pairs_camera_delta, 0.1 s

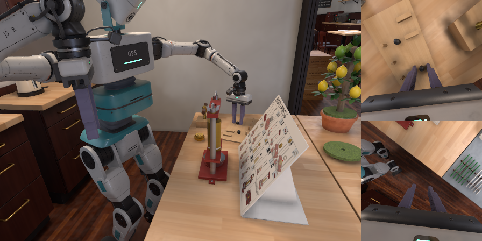R -205 20 531, 6 91 40, 27 37 -89, 42. L 325 7 1288, 6 91 41, -74 -23 63, 33. Base. Camera 571, -6 -91 -41

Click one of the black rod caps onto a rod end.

R: position x=+0 y=+0 z=+0 | L: position x=+0 y=+0 z=+0 grip=-33 | base forward=+0 left=+0 turn_left=+0.0
